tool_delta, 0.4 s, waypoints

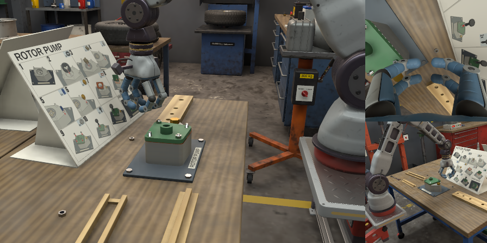R -104 310 936, -1 100 0, -75 -1 66, 18, tips 18 -17 131, 18 17 131, -18 17 131, -18 -17 130. Base. Camera 405, 0 34 94, 100 -1 0

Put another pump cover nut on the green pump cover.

R496543550500500448499t500501500i500501500m500500500r500500500
